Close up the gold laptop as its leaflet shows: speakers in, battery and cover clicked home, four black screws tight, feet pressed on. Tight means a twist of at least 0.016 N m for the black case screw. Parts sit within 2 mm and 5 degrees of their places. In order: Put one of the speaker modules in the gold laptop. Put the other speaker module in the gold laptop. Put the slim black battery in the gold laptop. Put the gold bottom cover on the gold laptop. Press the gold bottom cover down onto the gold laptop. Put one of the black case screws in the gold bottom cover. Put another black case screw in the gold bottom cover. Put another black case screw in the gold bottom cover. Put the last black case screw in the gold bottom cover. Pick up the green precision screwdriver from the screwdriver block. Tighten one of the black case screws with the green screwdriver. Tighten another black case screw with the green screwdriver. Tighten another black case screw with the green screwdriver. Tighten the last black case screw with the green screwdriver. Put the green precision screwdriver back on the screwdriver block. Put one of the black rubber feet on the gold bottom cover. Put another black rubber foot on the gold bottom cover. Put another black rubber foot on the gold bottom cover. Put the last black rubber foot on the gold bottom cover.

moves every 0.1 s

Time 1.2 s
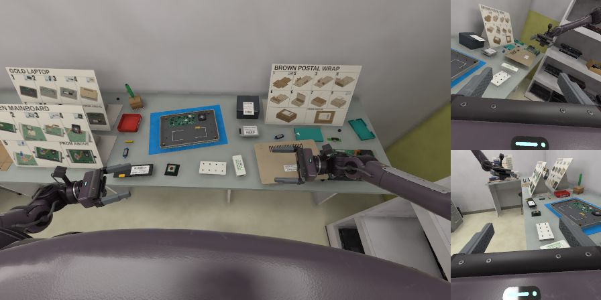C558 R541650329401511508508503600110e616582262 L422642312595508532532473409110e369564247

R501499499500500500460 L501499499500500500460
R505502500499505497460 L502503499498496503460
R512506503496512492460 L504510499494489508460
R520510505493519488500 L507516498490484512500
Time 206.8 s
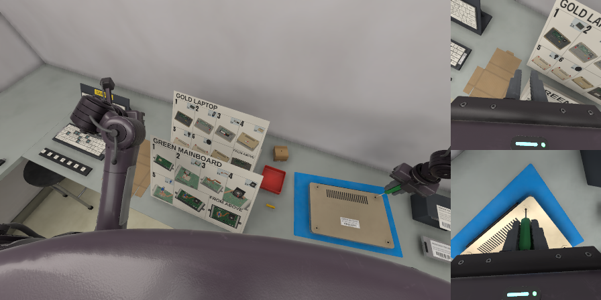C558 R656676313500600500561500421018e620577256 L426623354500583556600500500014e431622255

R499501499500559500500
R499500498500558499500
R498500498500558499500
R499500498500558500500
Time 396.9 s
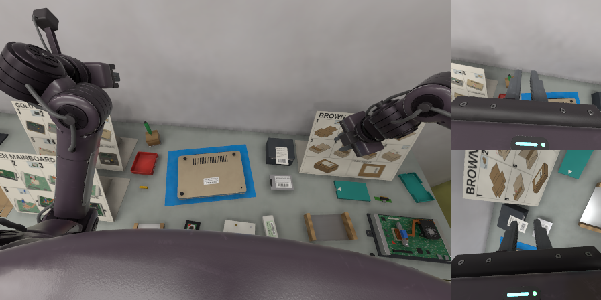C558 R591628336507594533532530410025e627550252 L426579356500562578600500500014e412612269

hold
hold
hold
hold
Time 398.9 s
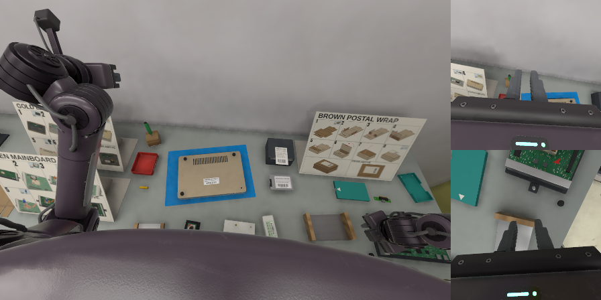C558 R625682276522597514531506405028e629551226 L427579356500562578600500500014e412612270

R519529464497501497500
R516526467497500498500
R512520474498500498500
R508513483
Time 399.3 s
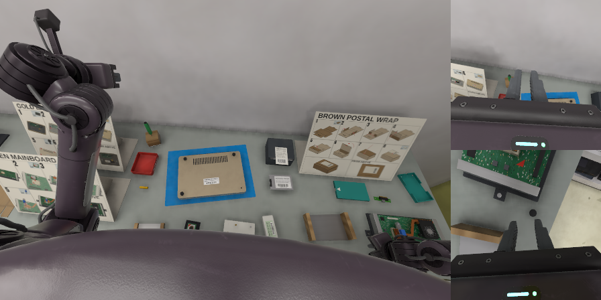C558 R632694262526596509531501405028e629555230 L427579356500562578600500500014e411612270

R503506492499500499500
hold
hold
R499498499
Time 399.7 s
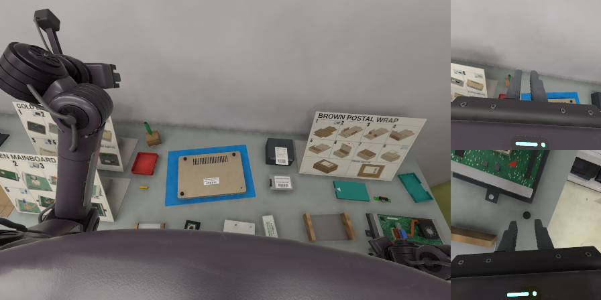C558 R634695260527596508531500405028e629556231 L427579356500562578600500500014e412612270

R500500499
R506511500
R510521501
R509520501
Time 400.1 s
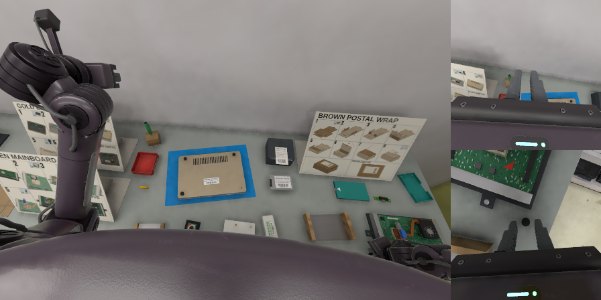C558 R637702260526596508531500405028e628560234 L427579356500562578600500500014e412612270

R505514501
R501506500
R499501499
hold
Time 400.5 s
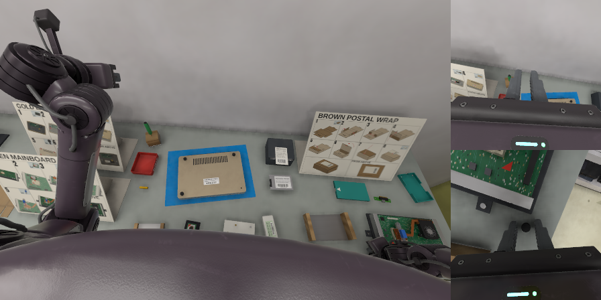C558 R638705260527596508531500405028e628563237 L426579356500562578600500500014e411612270

R499499499500500500471
hold
hold
hold
hold
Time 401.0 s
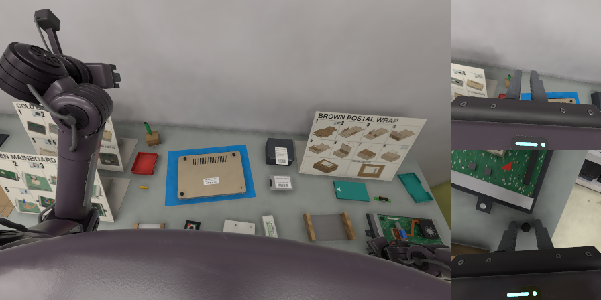C558 R638705260526596508531500405028e628563237 L427579356500562578600500500014e411612270

hold
hold
hold
hold
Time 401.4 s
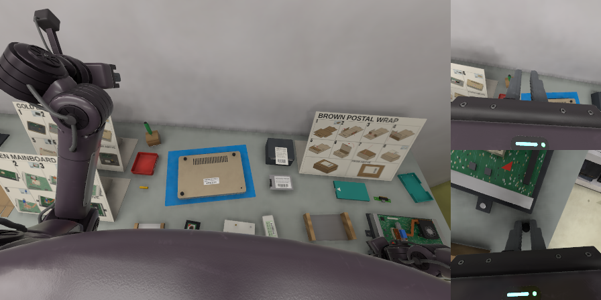C558 R638705260526596508531500405012e628563237 L427579356500562578600500500014e411612270

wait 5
R498499500
hold
hold
hold
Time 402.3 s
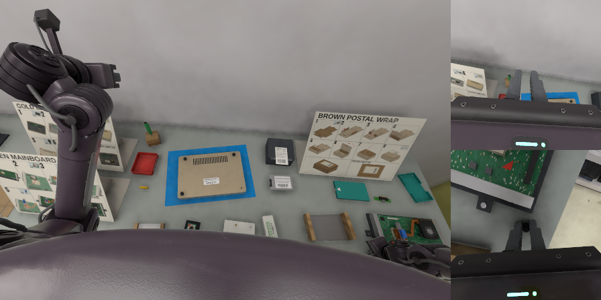C558 R637705261526596508531500405012e628563237 L427579356500562578600500500014e411612270

R499491499
R497482500
R491472504500495500500
R483465508500490500500
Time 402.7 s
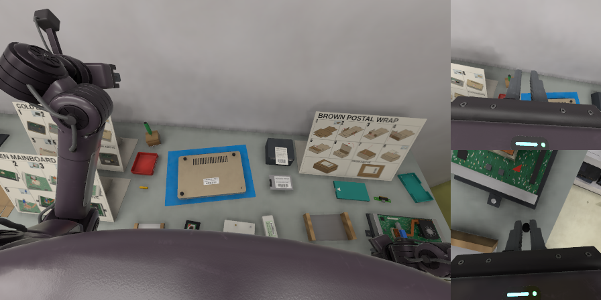C558 R635695262526596509536499407012e628558232 L426579356500562578600500500014e411612270

R476461511500486500500
R471462515501484500500
R465469518501483500500
R461478520500482500500
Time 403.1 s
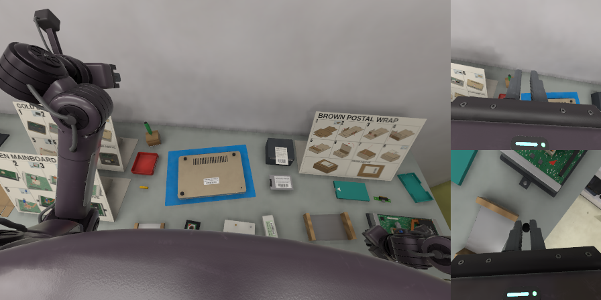C558 R621681269523596516558500418012e629549223 L427579356500562578600500500014e412612270

R457487523500482500500
R454495524500483500500
R452498524500484500500
R452499523500484500500
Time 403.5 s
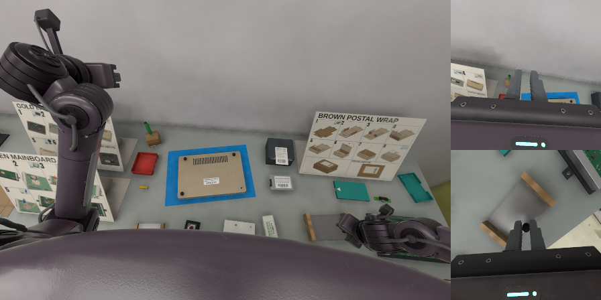C558 R601678280518596521577500436012e629553229 L427579356500562578600500500014e412612270

R453499523500483500500
R453499523500483500500e496519534
R453499524500484500500
R453499524500484500500
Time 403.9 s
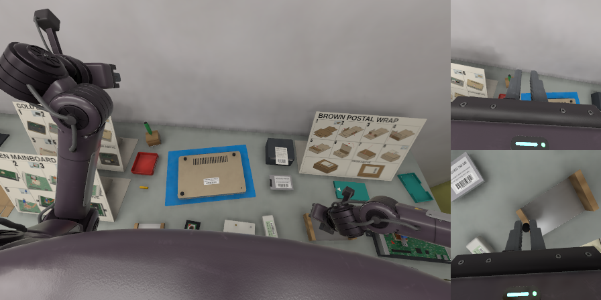C558 R580678291512596525591500458012e628562243 L427579356500562578600500500014e412612270

R453500522500484500500
R453500523500484500500
R453499523500484501500
R453499522500483500500
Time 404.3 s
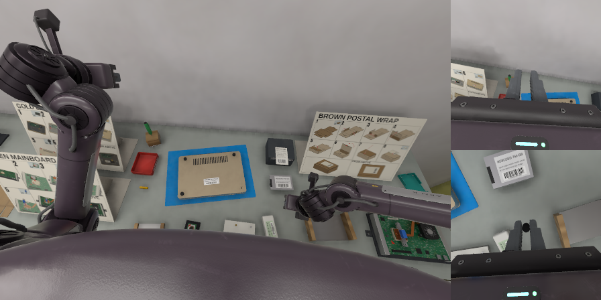C558 R560678302505596527598500482012e621571259 L427579356500562578600500500014e412612269

R453499523500483500500e475515540
R453499523500484500500e473512539
R453499523500484500500e470511536
R453499522500484500500
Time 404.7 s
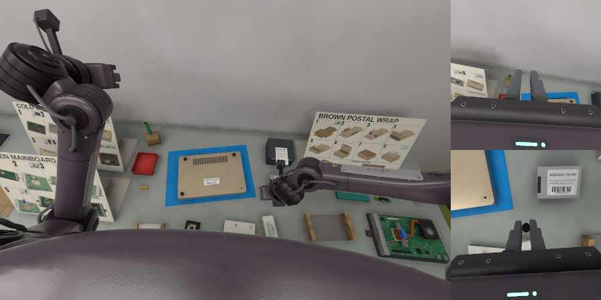C558 R539678313498596527600500508012e609577276 L427579355500562578600500500014e412612269

R454501522500483500500
R456503521501484500500 L500499498
R463511517501485501500
R473519512500487501500
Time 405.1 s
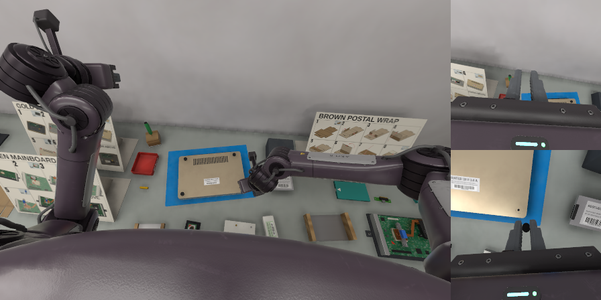C558 R521682321492596526595500531012e596581287 L427579355500562578600500500014e412612269

R484518507500491501500
R492512503500495500500
R497506500501497500500
R500501499
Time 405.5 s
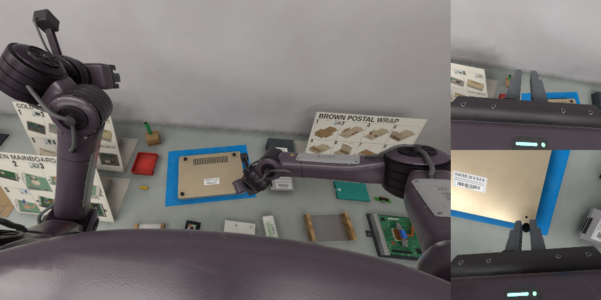C558 R517687323490596526592500539012e590584289 L427579355500562578600500500014e412612269

hold
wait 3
R502500499
hold
hold
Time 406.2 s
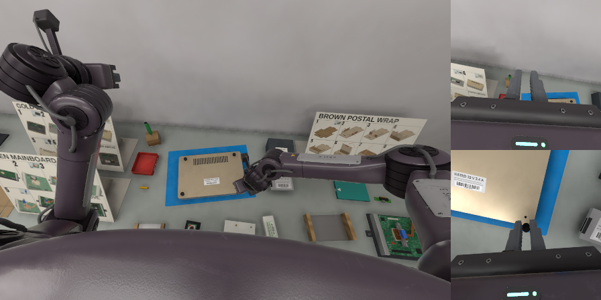C558 R517687323489596526592500538012e590583289 L427579355500562578600500500014e412612269

hold
R499509502
R498518505499500500500
R497521505
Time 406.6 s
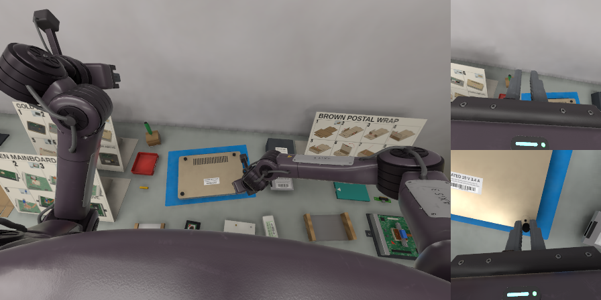C558 R517693325490596525592500538012e588585289 L427579355500562578600500500014e412612269

R497520505
R498512502
hold
R501499499
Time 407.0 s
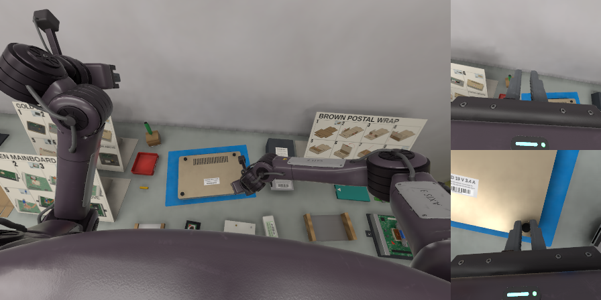C558 R516697326490596525592500539013e585588289 L427579355500562578600500500014e412612269

hold
hold
hold
R501500499
R501502499
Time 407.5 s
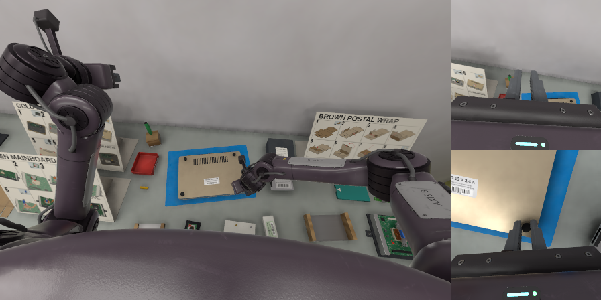C558 R516697326490596525592500538014e585588289 L427579355500562578600500500014e412612269

R501504498
R500505498
R500506499
R501508499
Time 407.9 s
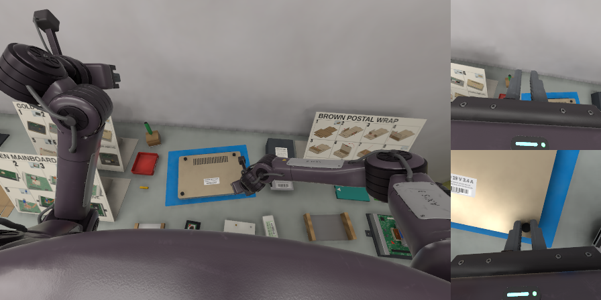C558 R516699327490596526592500538014e584589290 L427579356500562579600500500014e412612270

R501508499
hold
hold
R501503499
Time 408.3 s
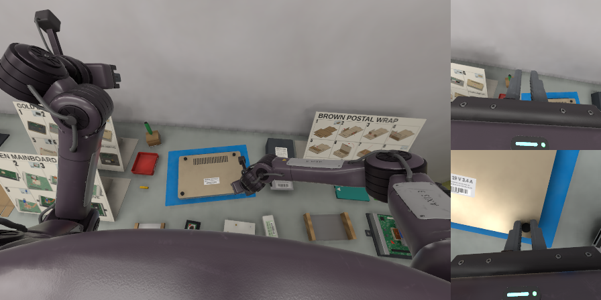C558 R516699327489596526592500538014e584589290 L427579356500562578600500500014e412612270

R501498499500500500500
R501497499
hold
hold
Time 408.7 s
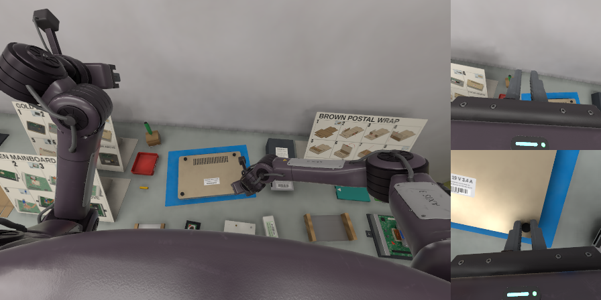C558 R516699326490596525592500538014e584588289 L427579355500562578600500500014e412612269

hold
hold
hold
R500497499500500500512
hold
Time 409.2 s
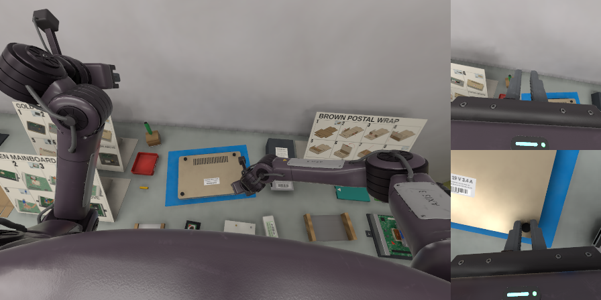C558 R516699326490596525592500538014e584588289 L427579355500562578600500500014e412612269

hold
hold
hold
hold
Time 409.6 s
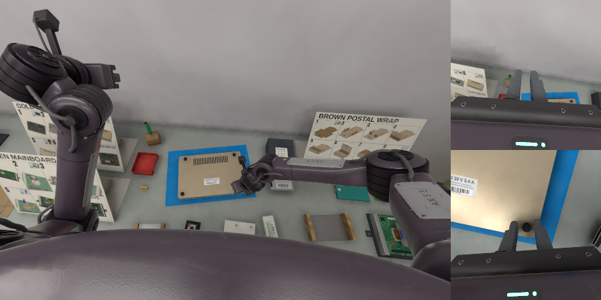C558 R516698326490596525592500538026e584588289 L427579355500562578600500500014e412612269

R502493497
R503479493
R503477493
R502488496
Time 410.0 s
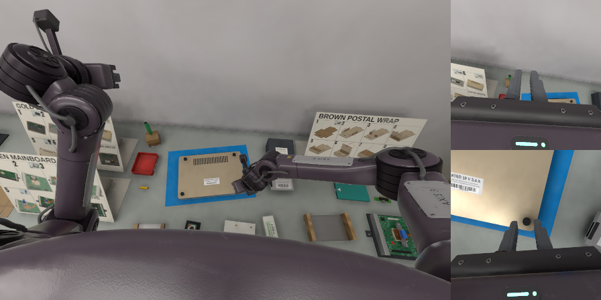C558 R517691324489596525592500538026e588585289 L427579355500562578600500500014e412612269

hold
hold
hold
hold
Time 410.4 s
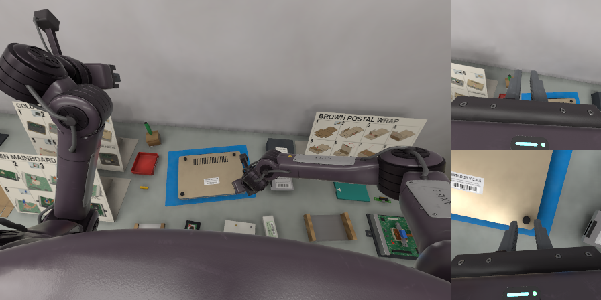C558 R517691324490596525592500538026e588585289 L427579355500562578600500500014e412612269

R508495506501505500524
R515490513502510500500
R520487520502513500500e508492501
R523485523502515500500
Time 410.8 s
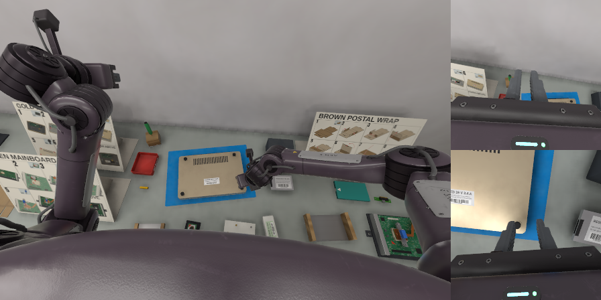C558 R522687330493596528597499526042e591583289 L427579355500562578600500500014e412612269

R525483525502516500500
R525484524502516500500
R524484524502516500500
R524484524502516500500
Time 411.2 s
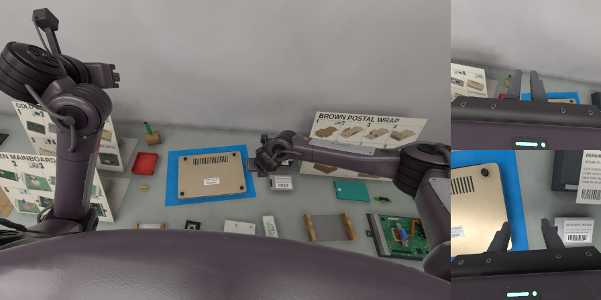C558 R533680341500595532600499501050e594580288 L427579355500562578600500500014e412612269

R522485521502514501500
R519488518502512500500
R514491513501509500500
R508494508501506500500
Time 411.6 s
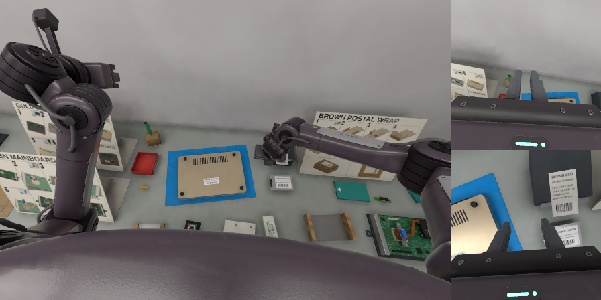C558 R541675349506594533599500483050e596578288 L427579355500562578600500500014e411612269

R505496503
R501498500
R500499499500500500500
hold
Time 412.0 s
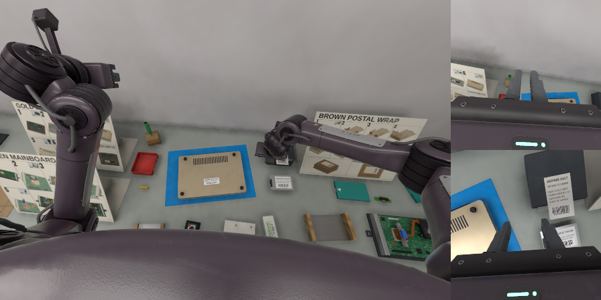C558 R542674351507594534598500480050e596578288 L427579355500562578600500500014e412612269

hold
hold
hold
hold
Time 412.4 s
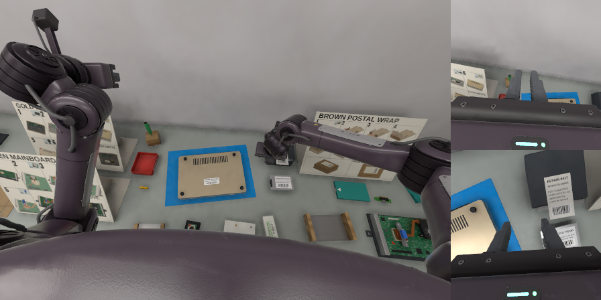C558 R542674351507594534598500480050e596578288 L427579355500562578600500500014e412612269

hold
hold
hold
hold
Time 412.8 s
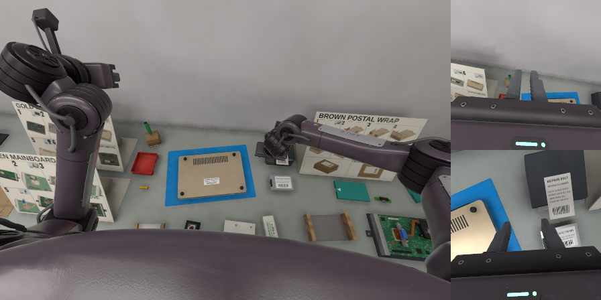C558 R542674351507594534598500480050e596578288 L427579355500562578600500500014e412612269

done
